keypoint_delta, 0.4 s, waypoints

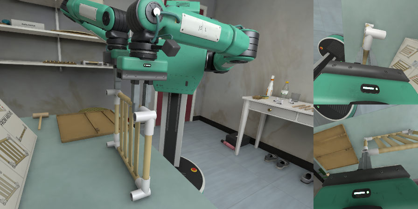R -134 90 579, 1 100 1, 47 1 -88, 0. L -33 114 393, -1 100 0, -88 -1 -48, 15. Base. Camera 327, 2 25 97, 100 -7 0

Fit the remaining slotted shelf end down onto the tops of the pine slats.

R498505500 L500506500507499504493499496 B500500500
